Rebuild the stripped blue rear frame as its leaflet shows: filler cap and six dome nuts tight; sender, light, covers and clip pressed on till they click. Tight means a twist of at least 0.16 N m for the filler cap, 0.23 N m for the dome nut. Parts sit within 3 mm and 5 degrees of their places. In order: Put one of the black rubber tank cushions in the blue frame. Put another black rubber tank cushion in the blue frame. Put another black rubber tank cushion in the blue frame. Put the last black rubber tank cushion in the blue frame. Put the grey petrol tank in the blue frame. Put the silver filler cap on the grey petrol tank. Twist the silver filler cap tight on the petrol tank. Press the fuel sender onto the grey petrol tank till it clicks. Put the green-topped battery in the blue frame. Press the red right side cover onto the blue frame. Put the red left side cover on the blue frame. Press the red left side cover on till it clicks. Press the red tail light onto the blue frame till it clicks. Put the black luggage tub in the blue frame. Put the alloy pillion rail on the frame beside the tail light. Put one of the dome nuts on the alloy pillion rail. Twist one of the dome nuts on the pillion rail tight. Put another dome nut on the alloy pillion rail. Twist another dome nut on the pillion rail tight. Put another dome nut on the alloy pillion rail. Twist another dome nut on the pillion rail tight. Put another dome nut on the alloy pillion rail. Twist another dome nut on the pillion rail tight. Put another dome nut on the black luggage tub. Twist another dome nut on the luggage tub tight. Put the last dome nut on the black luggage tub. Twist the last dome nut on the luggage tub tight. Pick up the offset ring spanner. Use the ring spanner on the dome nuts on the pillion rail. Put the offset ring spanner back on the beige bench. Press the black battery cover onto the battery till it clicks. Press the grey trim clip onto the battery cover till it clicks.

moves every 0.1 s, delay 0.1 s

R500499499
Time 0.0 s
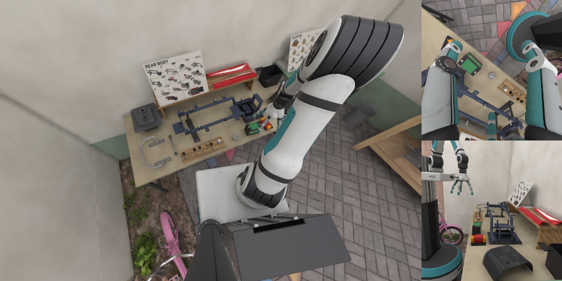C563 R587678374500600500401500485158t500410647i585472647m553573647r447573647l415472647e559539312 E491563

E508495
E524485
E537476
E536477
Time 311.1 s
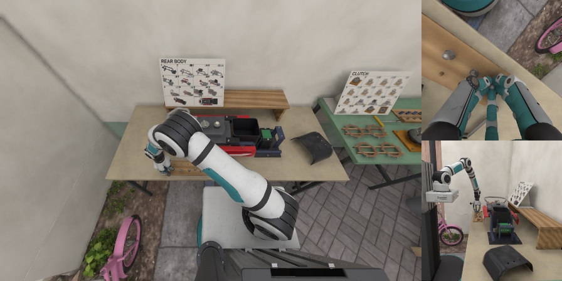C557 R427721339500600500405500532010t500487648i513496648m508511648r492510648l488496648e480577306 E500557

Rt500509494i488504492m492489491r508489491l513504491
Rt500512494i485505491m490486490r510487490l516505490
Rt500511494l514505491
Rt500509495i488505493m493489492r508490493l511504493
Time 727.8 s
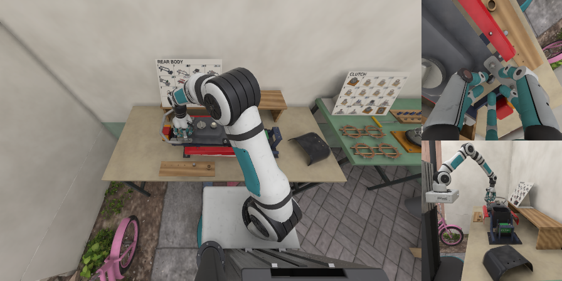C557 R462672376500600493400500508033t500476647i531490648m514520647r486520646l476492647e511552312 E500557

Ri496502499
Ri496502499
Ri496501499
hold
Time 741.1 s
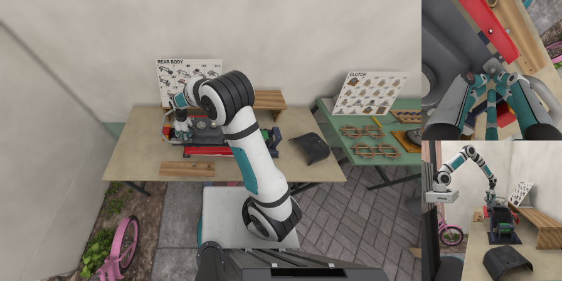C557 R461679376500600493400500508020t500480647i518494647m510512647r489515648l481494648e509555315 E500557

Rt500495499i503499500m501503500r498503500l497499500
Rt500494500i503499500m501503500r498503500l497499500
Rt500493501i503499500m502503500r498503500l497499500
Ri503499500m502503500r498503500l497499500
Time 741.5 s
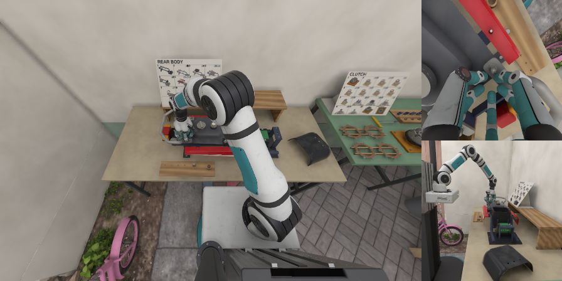C557 R462679376500600493400500508030t500473646i521493647m511515646r487518647l478493648e509555315 E500557

Ri503499500m502503500r498503500l497499500
Ri503499500m502503500r498503500l497499500
Ri503499500m502503500r498503500l497499500
R501498499i503499500m502503500r498503500l497499500
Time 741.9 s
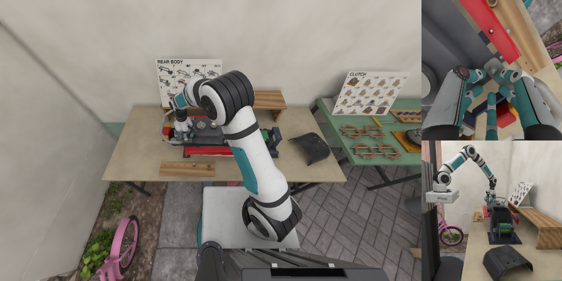C557 R462679376500600493400500508037t500469647i524492647m513518646r484521647l474492648e509555315 E500557

R501492499i504499500m503503500r498503499l497499499
R501484499i504499500m503504501l497499499
R500477500500501500500m503504501l499500499
R499475501500503500500
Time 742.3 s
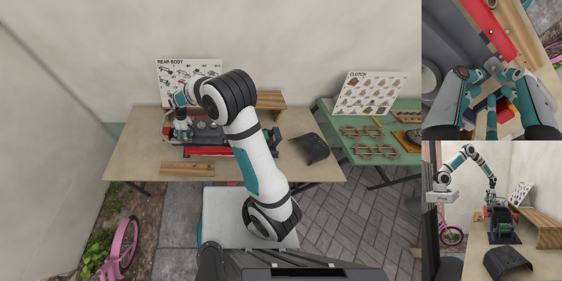C557 R462675376500600493400500509043t500469647i528491647m516522646r482524647l471491647e510553313 E500557

R497476503501508499500
R494481505501513499500
R490486508502518499500
R487490510502522499500
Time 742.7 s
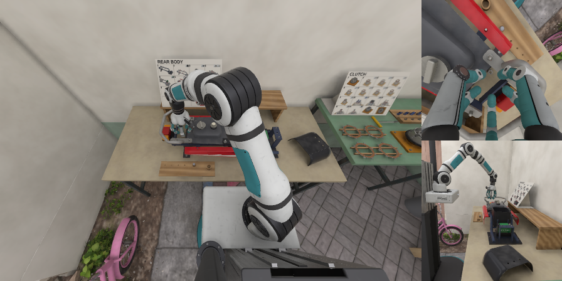C557 R459666379500600494403501523045t500469647i529491647m518524647r482525646l471491647e511551311 E500557

R486492511502525499500
R485493511502526499500
R486493511502525500500
R487494510502524500500
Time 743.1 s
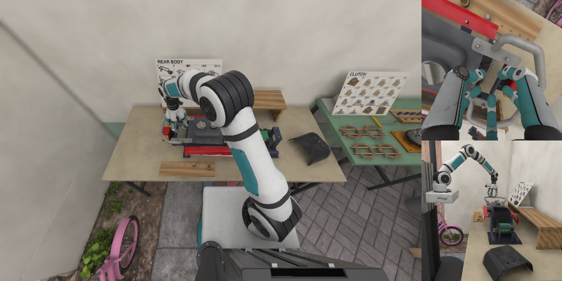C557 R453663384500600497417502556045t500469647i529491647m518524647r482525646l471491647e509554313 E500557

R489495508502520500500
R491495507502516500500
R496496504501509500500
R499498501501503500500
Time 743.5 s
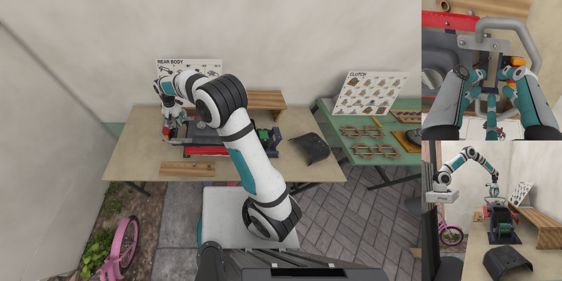C557 R448662388500600500436500577045t500469647i529491647m518524647r482525646l471491647e506557314 E500557

hold
hold
hold
Rt500504502i497501501m498497501r498503500l503501501
Rt500504501r495506502
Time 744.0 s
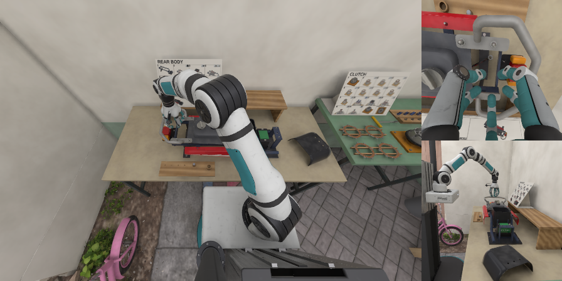C557 R448662388500600500437500577045t500470648i529491647m518524647r482525646l472491647e506557314 E500557

Rt500505501i497501501r495506502l503501501
Rt500506500i497501500m498497500r495507502l503501500
Rt500506500i497501500r495507502l503501500
Rt500508498i497501500m498497500r495507501l503501500
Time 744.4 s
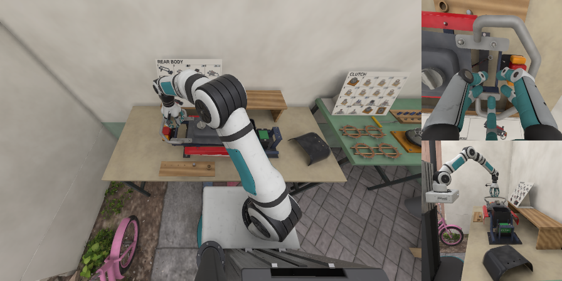C557 R448662388500600500437500577044t500477648i525492648m515520648r476533649l475492648e506557314 E500557

Rt500507498i497501500m498497500r495507501l503501500
Ri497501500m498497500r495507501l503501500
Ri497501500m498497500r495507501l503501500
Ri496501500m497497499r495507500l504501500
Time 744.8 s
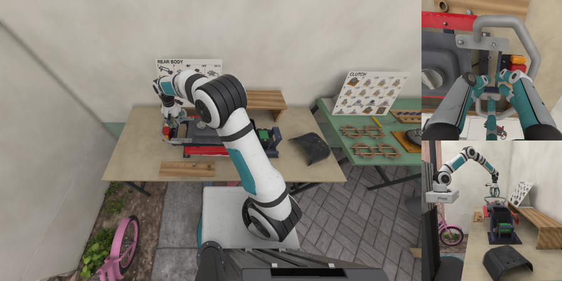C557 R448662388500600500436500577043t500484646i522493648m513518648r470540650l478493648e506557314 E500557

Ri496501500m497496499r495507500l504501500
Ri495501499r495507500l505501499
Ri496501499r498503498l504501499
Rr495507499
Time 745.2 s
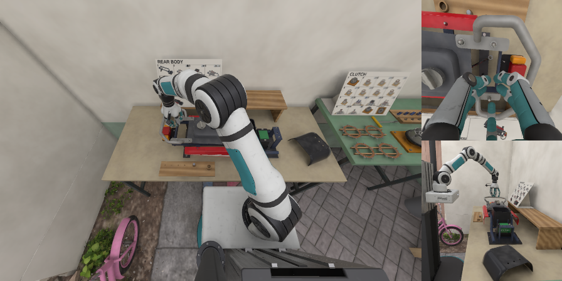C557 R448662388500600500436500577046t500484646i518494648m510514647r464549650l483494647e506557314 E500557

Rr495507499
Rr495507499
Rr495507499
Rr495507499
